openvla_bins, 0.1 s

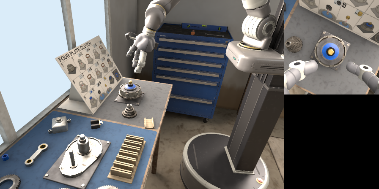R -33 -137 1007, -35 83 44, -15 -52 84, 57, tips 0 -40 166, 30 124 157, 0 40 171, -30 124 157. Camera 570, 4 -86 -51

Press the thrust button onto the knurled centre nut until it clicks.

132 122 125 127 126 130 116 128 128 128 128 128 128 128 129 128 128 128 128
